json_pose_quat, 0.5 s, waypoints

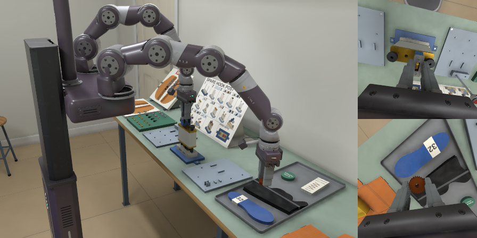R 466 -515 133, 0 1 -100, 34 94 1, 34. L 445 6 199, 0 0 -100, -1 100 0, 20. Base. Camera -273 -1250 742, 44 82 -36, 88 -47 1
{"right": {"position": [0.466, -0.515, 0.133], "rotation": [0.001, -0.174, -0.985, -0.003], "gripper": 0.034}, "left": {"position": [0.445, 0.006, 0.199], "rotation": [0.001, -0.004, 1.000, 0.000], "gripper": 0.020}, "base": [0.000, 0.000, 0.000]}

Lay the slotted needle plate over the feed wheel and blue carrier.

{"right": {"gripper": 0.000}, "left": {"position": [0.444, 0.007, 0.190], "rotation": [0.000, -0.004, 1.000, 0.000], "gripper": 0.000}}
